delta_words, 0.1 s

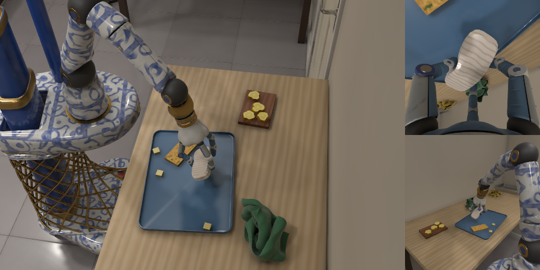R -27 1194 896, 31 92 -24, 95 -31 2, 56, tips 0 -37 147, 30 19 147, -30 19 147. Base. Camera 1274, -2 77 64, 100 3 0

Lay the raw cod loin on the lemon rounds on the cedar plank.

R right 33 up 4 away 44 tipaway 1 cw 1 tipright 4 close 15t500506499i497496499m503497499 B500500500
